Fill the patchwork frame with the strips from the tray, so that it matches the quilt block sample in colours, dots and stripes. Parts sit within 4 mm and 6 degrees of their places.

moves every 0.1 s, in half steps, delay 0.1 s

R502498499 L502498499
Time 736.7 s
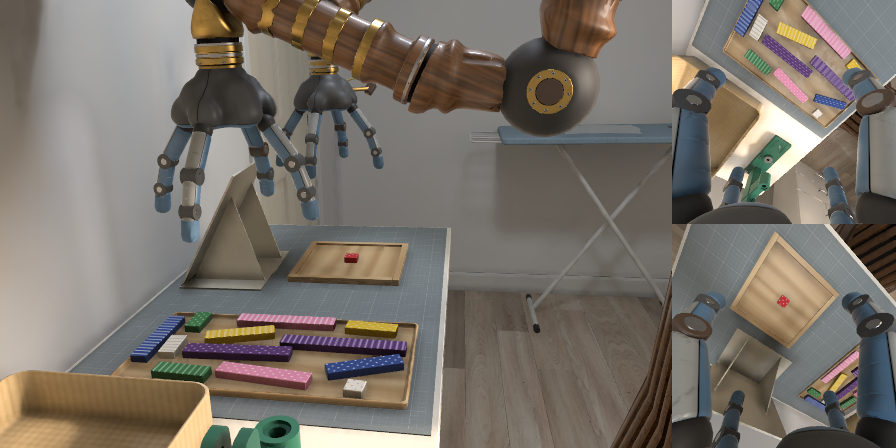C517 R490562569500600500469500405196t500390679i609500679m500609679r391500679e564437619 L460552446500600500531500595195t500610679i610500679m500390679r390500679e556516422

B502499496
B507495485
L502500499 B514489471
R501502504 B520483458
B525479446
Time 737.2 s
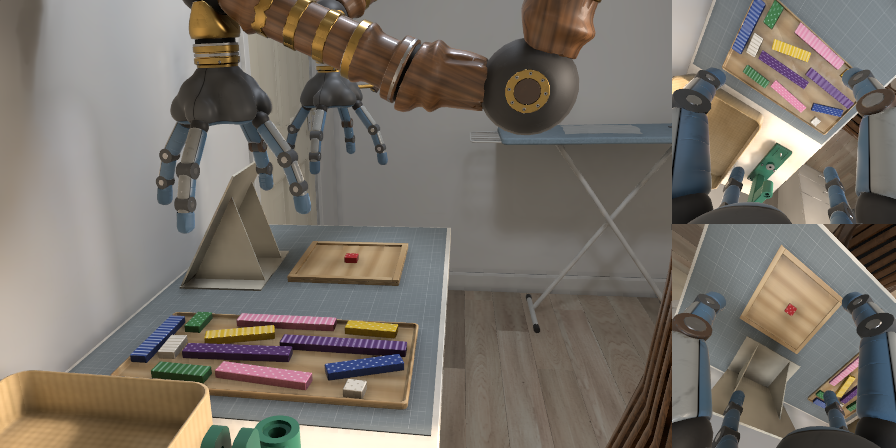C517 R495561584500600501462501408196t500390679i609500679m500609679r391500679e573437628 L456553464500600501538499592195t500610679i610500679m500390679r390500679e549516433

B529476437
B532473431
B533472428
B532473429
B530474433
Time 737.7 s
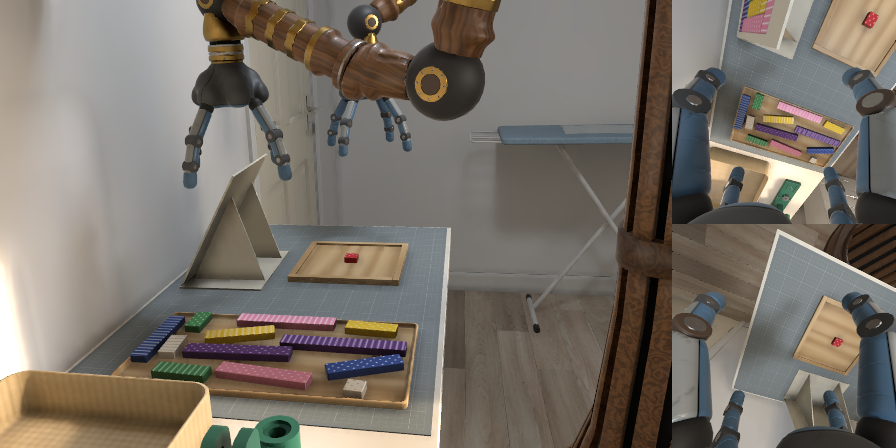C517 R520562634500600500439500421196t500390679i609500679m500609679r391500679e607437656 L451553529500600500561500579195t500610679i610500679m500390679r390500679e533516473

B527476439
B523481448
B518486460
B512491474
B505496489
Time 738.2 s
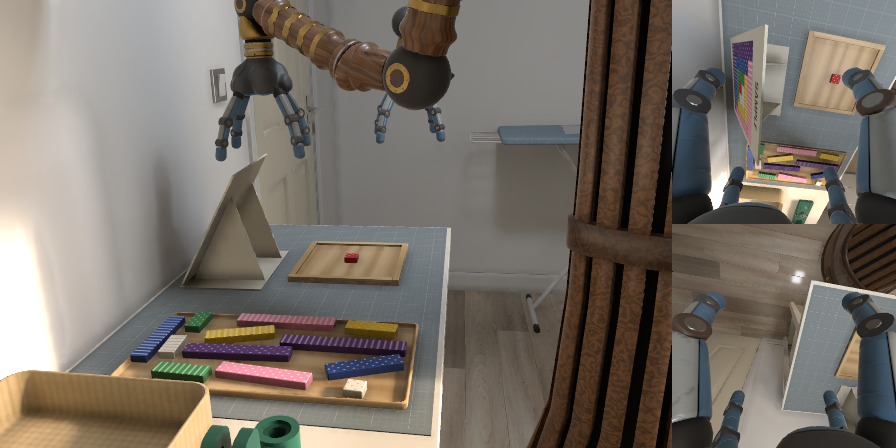C517 R545562663500600499426499433196t500390679i609500679m500609679r391500679e634436668 L458552571500600499574501567195t500610679i610500679m500390679r390500679e529516501

hold
hold
hold
hold
hold
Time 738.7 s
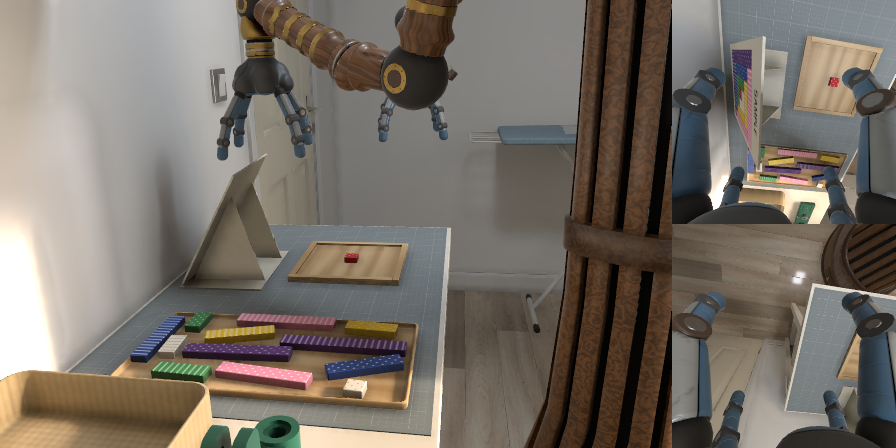C517 R545561662500600500426500433196t500390679i609500679m500609679r391500679e634437668 L458552570500600500574500567195t500610679i610500679m500390679r390500679e529516501

hold
hold
hold
hold
L499496498500494500500t500495500i495500500m500505500r505500500
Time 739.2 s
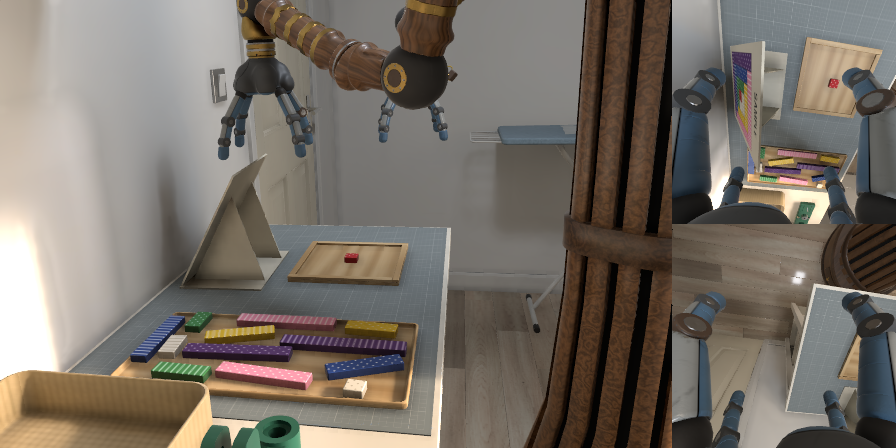C517 R545562663500600500426500433196t500390679i609500679m500609679r391500679e634437668 L458552571500600500574500567195t500610679i610500679m500390679r390500679e529516502

L497494502501488502500t500489500i489500500m500511500r511500500
L493492504501484502500t500489500i488500500m500512500r512500500
L493494504501478502500t500491500i489500500m500511500r511500500
L492494503502470503500t500494500i489500500m500511500r511500500
L491494501502466503500t500495500i489500500m500511500r511500500
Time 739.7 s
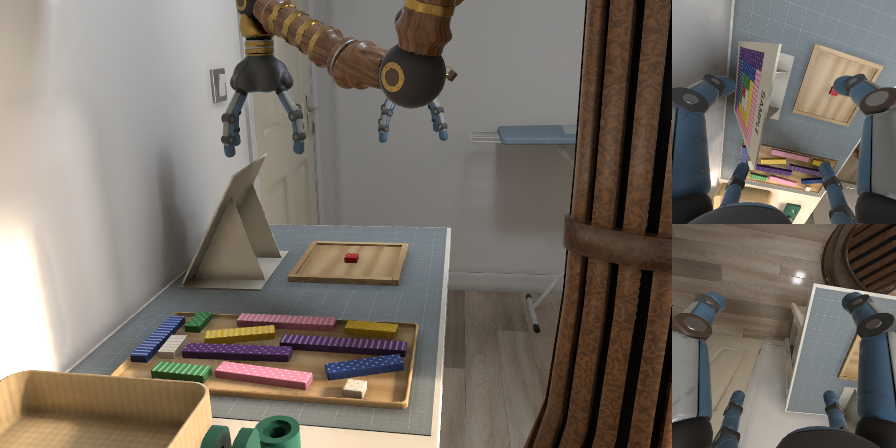C517 R545562663500600500426500433196t500390679i609500679m500609679r391500679e634437668 L456551573498600500560501580169t500595679i593500679m500407679r407500679e528515503

L490494499502464503500t500494500i489500500m500511500r511500500
L488496501502464503500t500493500i490500500m500510500r510500500
L489496498502464503500t500492500i496500500m500504500r504500500
L489496498502464503500t500492500i496500500m500504500r504500500
L489498495502464503500t500501500i497500500m500504500r504500500
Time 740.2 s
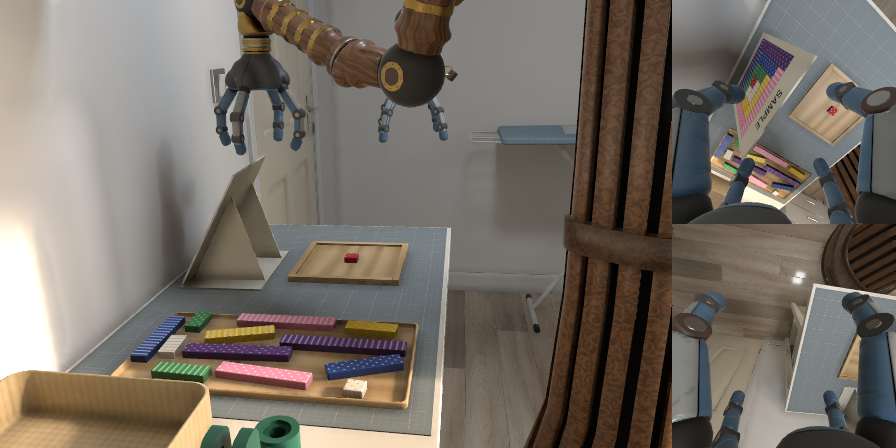C517 R545562663500600500426500433196t500390679i609500679m500609679r391500679e634437668 L453550573495600501528500596146t500584679i581500679m500419679r418500679e528515504

L489498495503464505500t500493500i482500499m500518499r518500499
L489496495503464505500t500498500i499500500m500501500r501500500
L490496492504464502500t500493500i496500500m500503500r503500500
L490498492504466502500t500499500i509500500m500491500r491500500
L490498492505466504500
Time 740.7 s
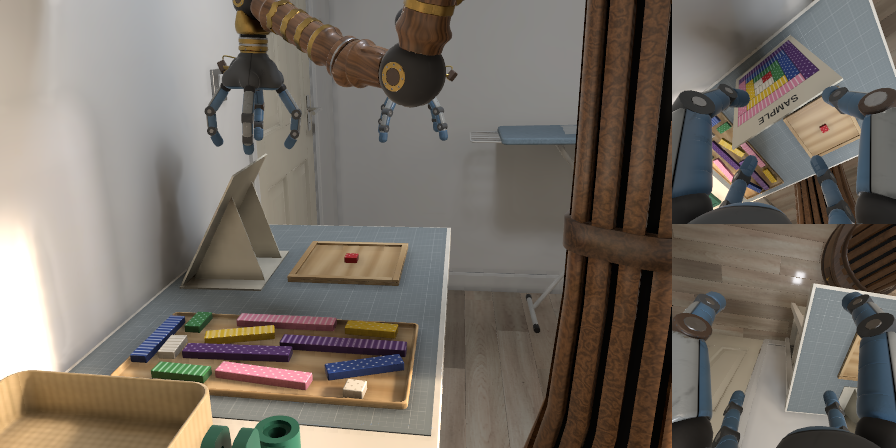C517 R545562663500600500426500433196t500390679i609500679m500609679r391500679e634437668 L450550572492600502494498600134t500579679i575500679m500425679r425500679e528515504

L488498493505464504500i505500500
L490498492505464504500
L490498492504464502500
L490498492504466502500
L489500495505470504500
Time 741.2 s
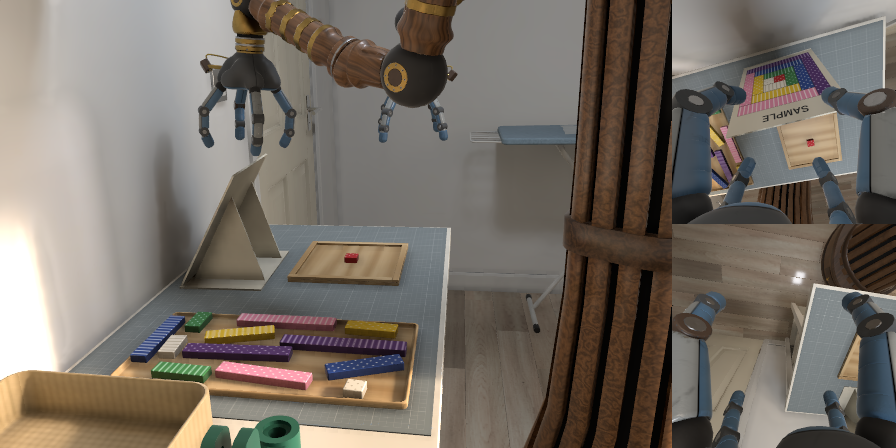C517 R545562663500600500426500433196t500390679i609500679m500609679r391500679e634437668 L447549571488599502460493592139t500579679i580500679m500420679r420500679e529515504

L492500496504474502500
L495498496503482501500
L498498497503488501500
L499498498501494502500
hold
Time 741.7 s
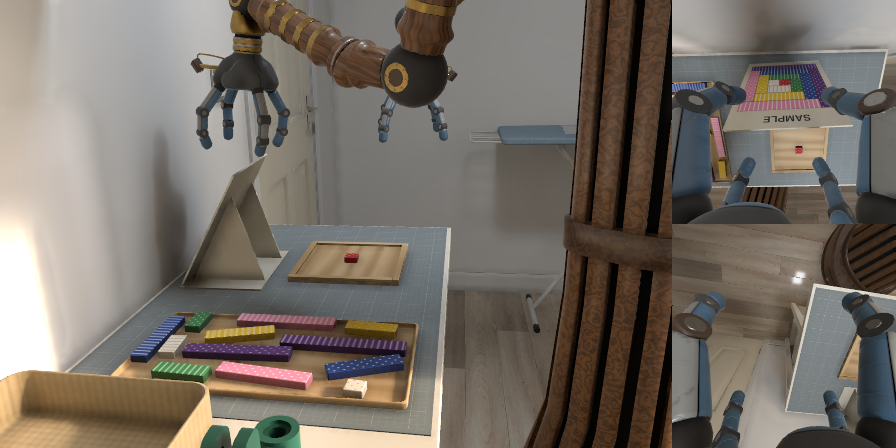C517 R545562663500600500426500433196t500390679i609500679m500609679r391500679e634437668 L445549571486599503446490584139t500579679i580500679m500420679r420500679e529515504

L501500497
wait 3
L502498496
hold
hold
L499498496
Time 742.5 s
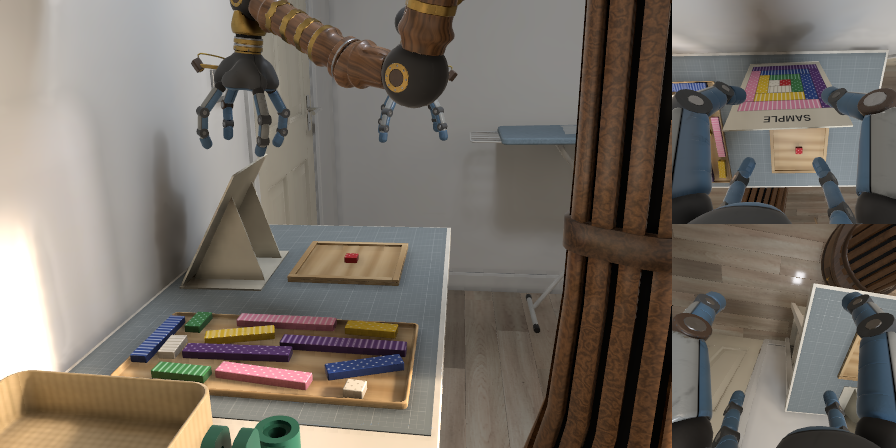C517 R545562663500600500426500433196t500390679i609500679m500609679r391500679e634437668 L445549571486599503446490584139t500579679i580500679m500420679r420500679e529515504

hold
hold
L508500487t500494500i495500500m500506500r506500500
L516500477t500489500i489500500m500511500r511500500
L523500463501500497500t500488500i488500500m500512500r512500500
L530502451t500490500i488500500m500512500r512500500
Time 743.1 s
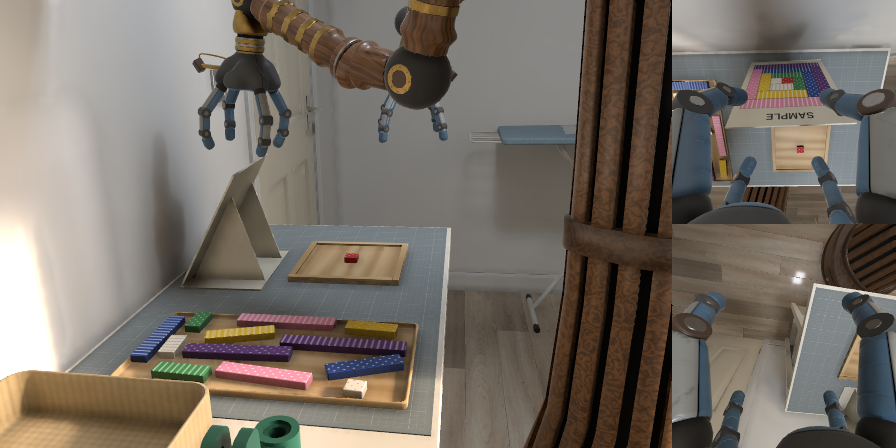C517 R545562663500600500426500433196t500390679i609500679m500609679r391500679e634437668 L448549568486599503446490584124t500572679i573500679m500428679r427500679e532517500

L536508439t500489500i488500500m500512500r512500500
L542510433498500497500t500488500i488500500m500512500r512500500
L542512430499498496500t500488500i488500500m500512500r512500500
L541518429499498496500t500487500i488500500m500512500r512500500
L541522429499500496500t500487500i487500500m500512500r512500500
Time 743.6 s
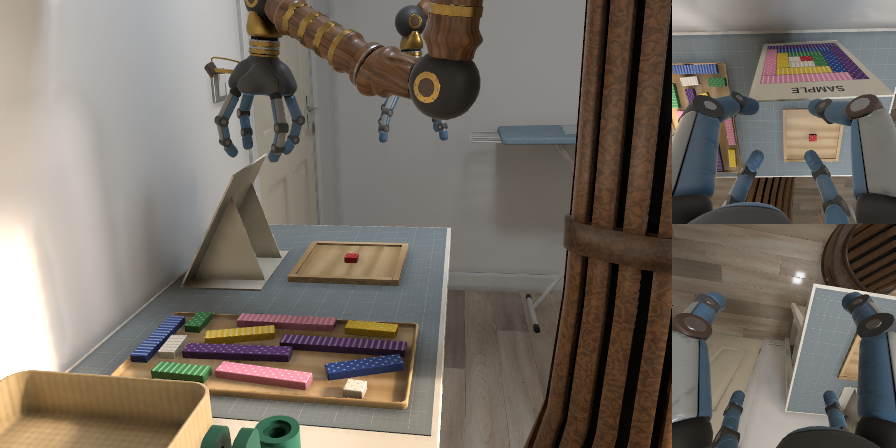C517 R545562663500600500426500433196t500390679i609500679m500609679r391500679e634437668 L457551553488599503446491584093t500556679i557500679m500443679r443500679e540519488

L540524430499500496500t500487500i487500500m500512500r512500500
L538526431498500497500t500487500i487500500m500512500r512500500
L538530431498500497500t500494500i487500500m500512500r512500500
L536534432499500496500t500494500i494500500m500505500r505500500
L536536432i495500500m500506500r505500500
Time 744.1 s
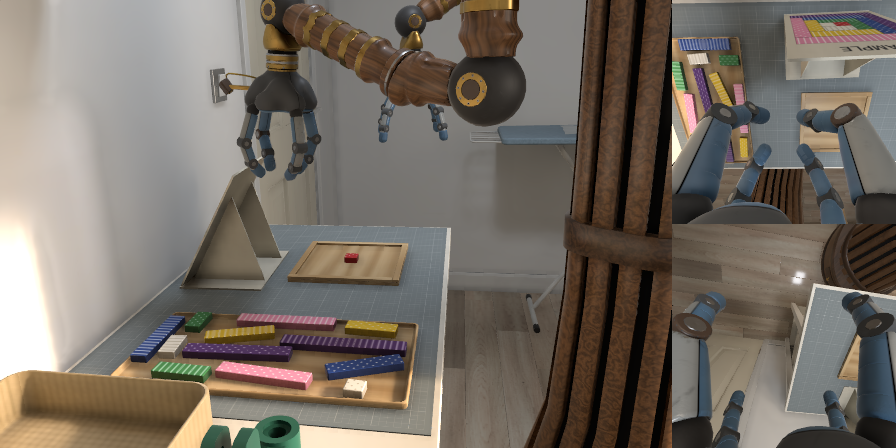C517 R545562663500600500426500433196t500390679i609500679m500609679r391500679e634437668 L469560532491600502445494584054t500536679i536500679m500463679r462500679e555519467

L535536433499500496500t500495498i496500498m500504498r504500498
L533538434t500492497i488500496m500511496r511500496
L530542434t500500499i499500500m500501500r502500500
L529544435499500498500t500503501
L529546435499500496500i505500502
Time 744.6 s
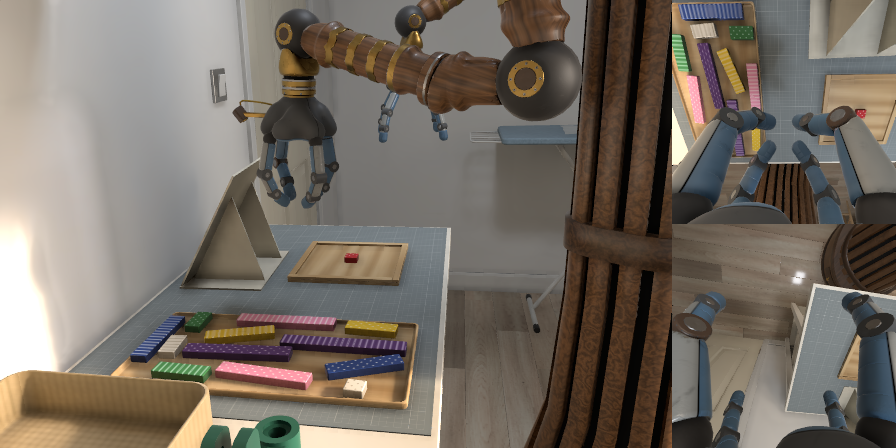C517 R545562663500600500426500433196t500390679i609500679m500609679r391500679e634437668 L479571514494600501445496584041t500530678i529500678m500469677r469500677e568515452

L527548436e534482458
L528548438e531480457
L526550439499500498500e531480464
L524552438e529482471
L525552440501500497500e528482474
